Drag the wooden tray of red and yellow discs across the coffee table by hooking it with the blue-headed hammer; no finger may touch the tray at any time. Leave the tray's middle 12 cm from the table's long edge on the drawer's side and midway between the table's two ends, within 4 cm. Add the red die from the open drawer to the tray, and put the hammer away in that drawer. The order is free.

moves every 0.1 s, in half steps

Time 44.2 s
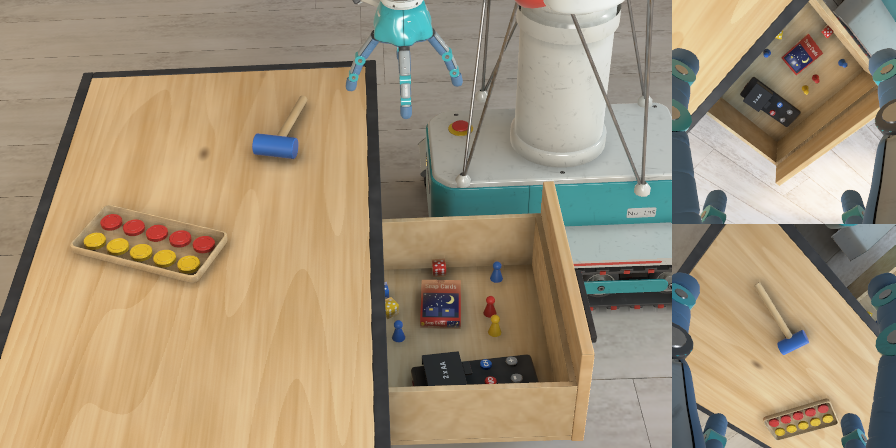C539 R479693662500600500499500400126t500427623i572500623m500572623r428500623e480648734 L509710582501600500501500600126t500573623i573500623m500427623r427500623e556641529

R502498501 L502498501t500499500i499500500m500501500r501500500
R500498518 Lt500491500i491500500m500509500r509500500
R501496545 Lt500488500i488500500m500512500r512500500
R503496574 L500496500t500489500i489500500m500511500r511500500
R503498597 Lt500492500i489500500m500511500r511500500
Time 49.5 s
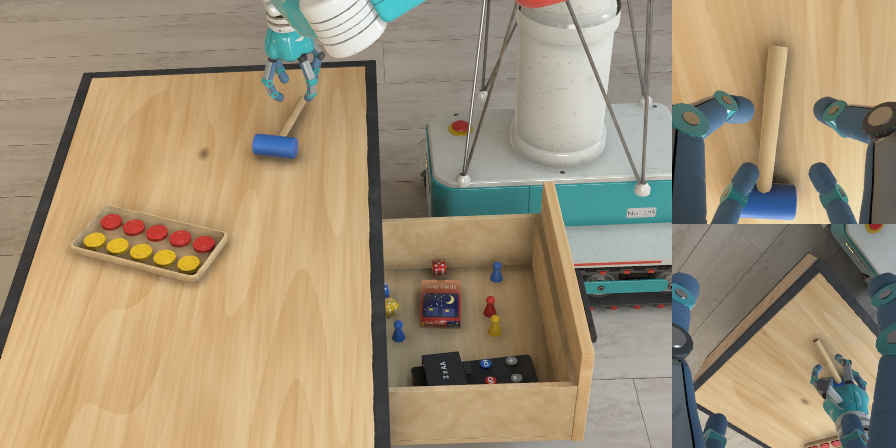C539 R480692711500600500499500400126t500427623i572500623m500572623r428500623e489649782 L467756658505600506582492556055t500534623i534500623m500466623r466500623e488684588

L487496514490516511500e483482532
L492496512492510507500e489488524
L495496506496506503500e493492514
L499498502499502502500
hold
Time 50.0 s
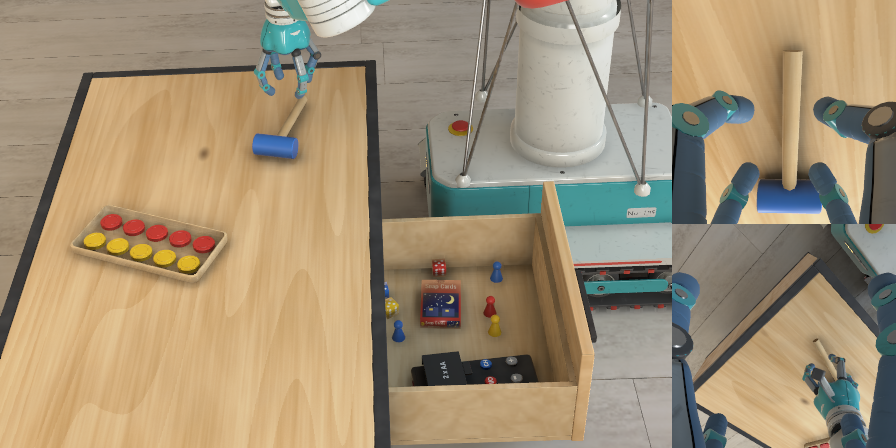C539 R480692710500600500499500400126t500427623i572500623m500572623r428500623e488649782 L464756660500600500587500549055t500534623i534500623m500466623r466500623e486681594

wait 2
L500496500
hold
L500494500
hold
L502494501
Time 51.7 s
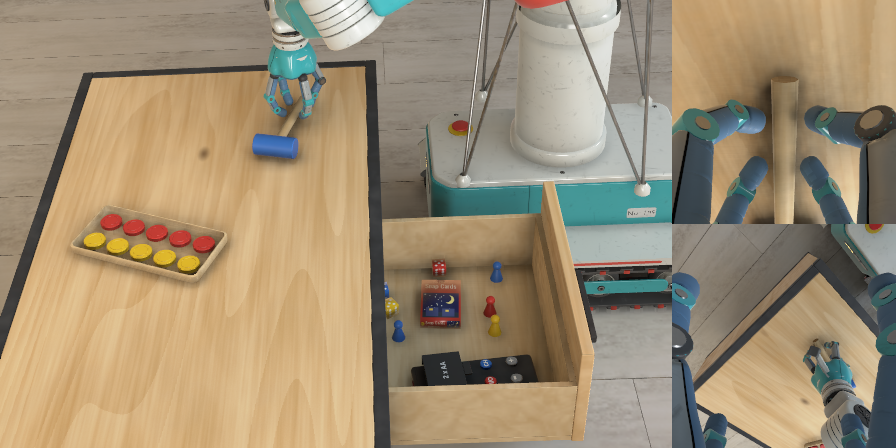C539 R480692710500600500499500400126t500427623i572500623m500572623r428500623e489649782 L466769662500600500587500549041t500528623i526500623m500473623r473500623e488689598

Lm500496501r496500501
hold
Lt500496500i496500500m500504500r504500500
Lt500495500i495500500m500505500r505500500
Lt500495500i495500500m500505500r505500500
Lt500495500i495500500m500505500r505500500
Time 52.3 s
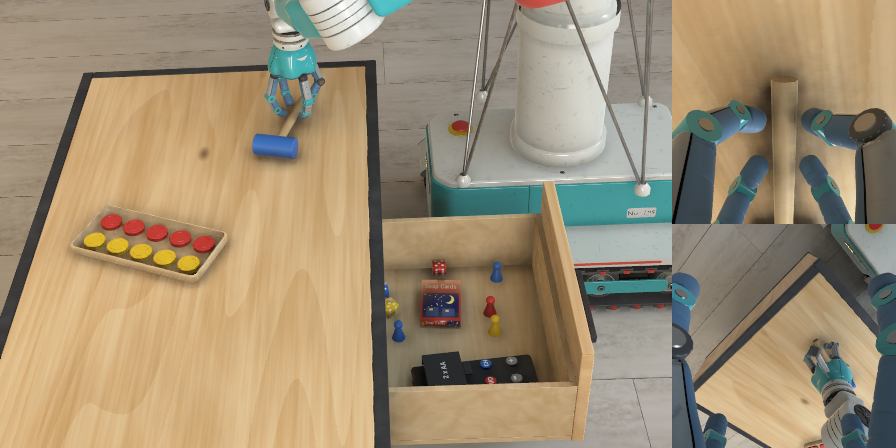C539 R480692710500600500499500400126t500427623i572500623m500572623r428500623e489649782 L466769662500600500587500549035t500524623i524500623m500476623r476500623e488689598

Lt500495500i495500500m500505500r505500500
Lt500495500i495500500m500505500r505500500
Lt500495500i495500500m500505500r505500500
Lt500495500i495500500m500505500r505500500
Lt500495500i495500500m500506500r506500500
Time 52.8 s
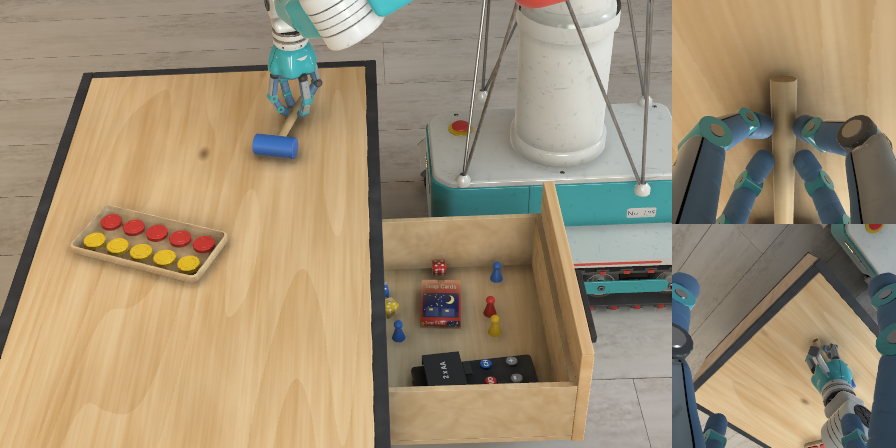C539 R480692710500600500499500400126t500427623i572500623m500572623r428500623e489649782 L466769662500600500587500549021t500516624i518500624m500482624r482500624e488689598

Lt500500499i498500499m500502499r501500499
Lt500490495i485500492m500516492r515500492
Lt500480488i472500481m500529480r528500481
Lt500475483i465500472m500535472r535500472
hold
Lr535500472
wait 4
L503500499
hold
hold
L502488486500508500500
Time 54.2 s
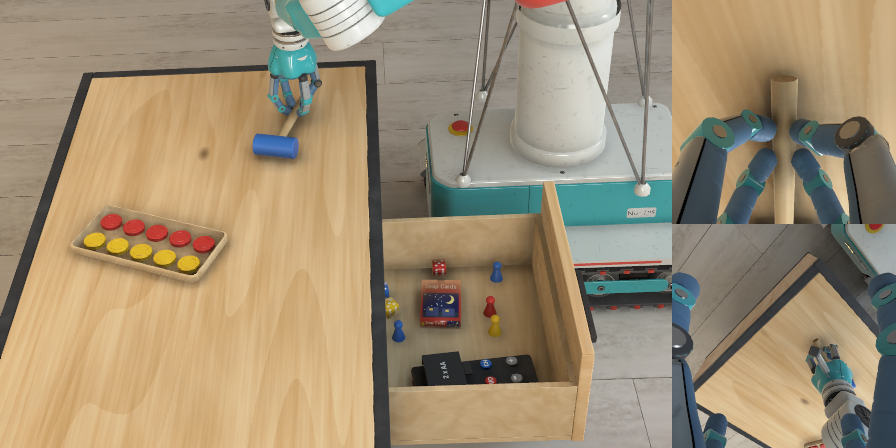C539 R480692710500600500499500400126t500427623i572500623m500572623r428500623e489649782 L466769662500600500587500549017t500514622i516500623m500484623r484500623e488689598

L501476470500520500500
L498472453498528499500
L499474442499534497500e497468450
L498476435499536497500
L497478432498536499500
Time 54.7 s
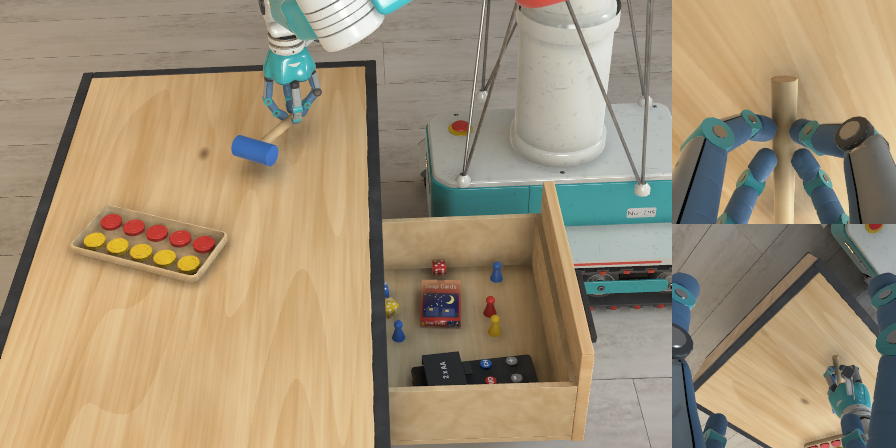C539 R480692710500600500499500400126t500427623i572500623m500572623r428500623e489649782 L466763647501600500598499520017t500514622i516500623m500484623r484500623e488682585

L497480430498536499500
L499482427499538497500
L499482422499538497500
L498484420499536497500
L498486415499536497500e521466446
